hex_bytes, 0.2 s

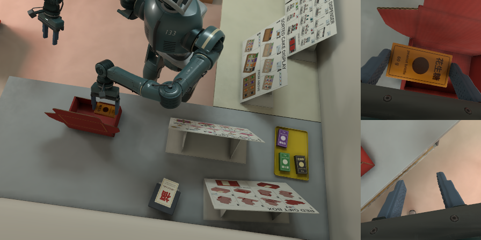R -536 1067 795, -30 87 -40, -80 -1 60, 50. L -255 1118 463, -10 85 -51, -98 1 21, 94. Base. Camera 1313, 7 93 35, 100 -8 0

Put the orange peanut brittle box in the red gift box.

8008008008008008008AA7659C592380E7DD7D546B800800800
